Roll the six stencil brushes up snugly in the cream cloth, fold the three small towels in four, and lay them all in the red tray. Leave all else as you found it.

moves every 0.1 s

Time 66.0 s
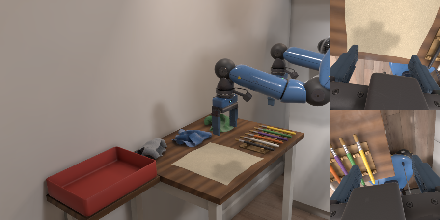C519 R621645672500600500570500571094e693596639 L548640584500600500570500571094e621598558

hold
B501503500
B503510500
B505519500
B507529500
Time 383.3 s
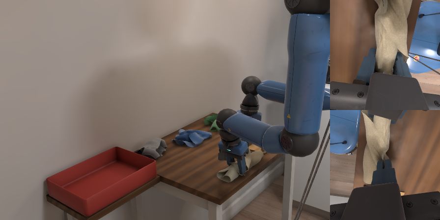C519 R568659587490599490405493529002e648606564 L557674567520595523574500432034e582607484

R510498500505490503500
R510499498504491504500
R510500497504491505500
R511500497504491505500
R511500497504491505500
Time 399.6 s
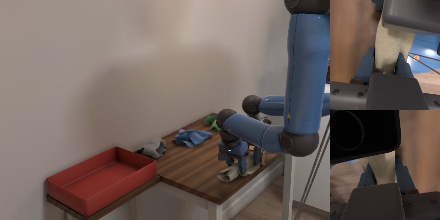C519 R572675584500600500426500568037e649607563 L557674567520595523574500432039e582607484

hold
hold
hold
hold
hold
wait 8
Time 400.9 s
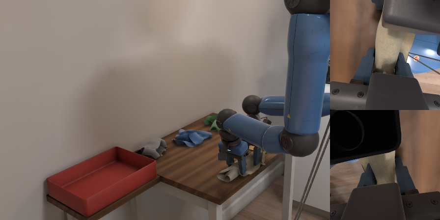C519 R572675584500600500426500568037e649607563 L557674567520595523574500432039e582607484

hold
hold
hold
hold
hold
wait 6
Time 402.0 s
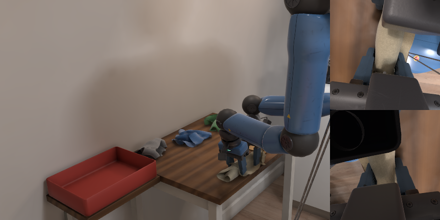C519 R572675584500600500426500568037e649607563 L557674567520595523574500432039e582607484

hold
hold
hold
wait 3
L500499500
L499497499
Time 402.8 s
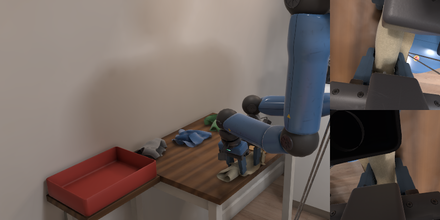C519 R572675584500600500426500568037e649607563 L557674567520595523574500432039e582607484

L499495499
L499495499500500500497
L499494499500500500490
L499493498500500500490
L499493498500500500490
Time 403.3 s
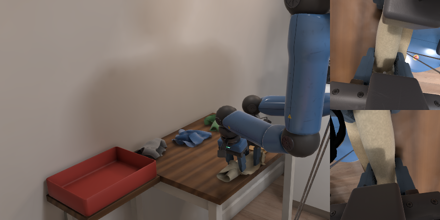C519 R572675584500600500426500568037e649607563 L556671566520595523574500432032e582607483

L498493498500500500510
L498492499500500500509
L498492498
L498492498
L498491498
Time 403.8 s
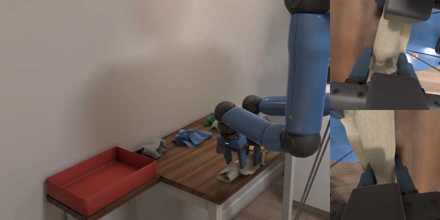C519 R572675584500600500426500568037e649607563 L555666565520595523574500432045e583607483

L499493498
hold
hold
hold
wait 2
L497498500496500499500
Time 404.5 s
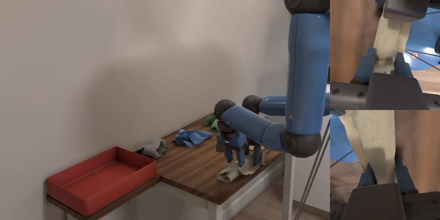C519 R572675584500600500426500568037e649607563 L555665565520595523574500432039e583607482

L495497499492500497500
L494496499490501496497
L493496499490501496500
L493496499490500496500
L494496498490500497500
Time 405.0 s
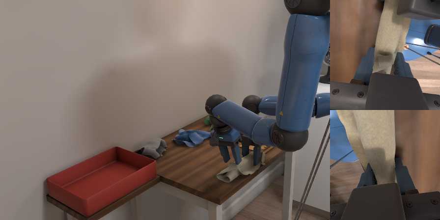C519 R572675584500600500426500568037e649607563 L552663564527596506573484433039e577606492

L494496498490501497500
L494496499491501497500
L496497500495500498500
L499499500498500499500
hold
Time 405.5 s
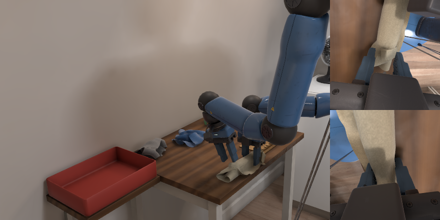C519 R572675584500600500426500568037e649607563 L549662564531595494571472435036e573605499

hold
L500499500
hold
hold
hold
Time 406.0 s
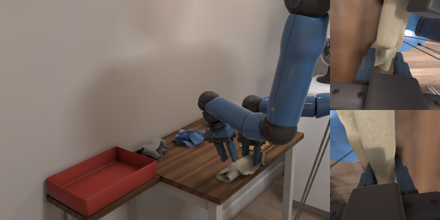C519 R572675584500600500426500568037e649607563 L549662564531595494571472435036e573605499

hold
hold
hold
hold
hold
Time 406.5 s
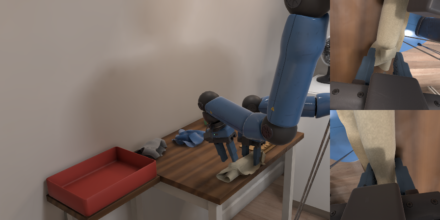C519 R572675584500600500426500568037e649607563 L549662564531595494571472435036e573605499

hold
hold
L499502498502498505500
L498504497504497510500
L499505496504497511500
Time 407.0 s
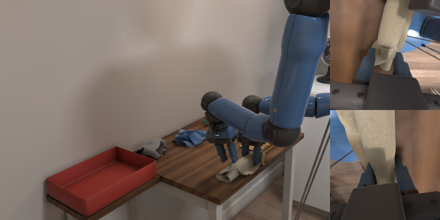C519 R572675584500600500426500568036e649607563 L549663563524597497574480436036e575606496

L499504497504497511500
L499504498503497508500
L499504499502498505500
R499500500 L500504500502499503500
L500504500502499502500
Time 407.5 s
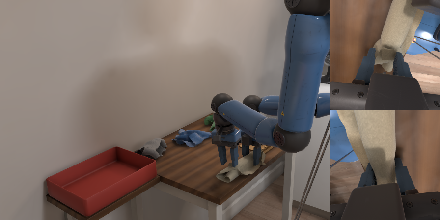C519 R572675584500600500426500568036e649607563 L549665562511599503579493439036e579607490

L500504499502499503500
L500504499502499503500
L500504499502499503500
L500503500502499503500
L500502500
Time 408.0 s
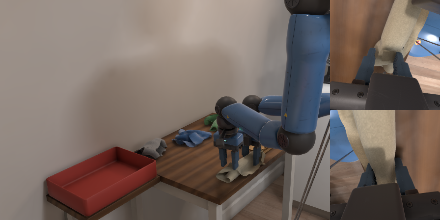C519 R572675583500600500426500568036e649607563 L549667562505600507580500440036e581607486

hold
hold
hold
L500500500497500497497
L500500499495500495500
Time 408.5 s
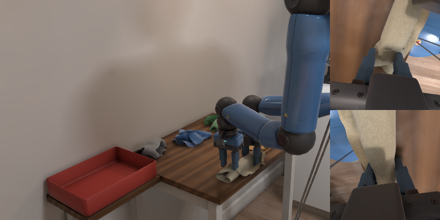C519 R572675583500600500426500568036e649607563 L549667562507600506580498440036e580607487

L500501499494500494500
L501501500495500494495
L501500499497500497500
L501499499499500499497
L502499499
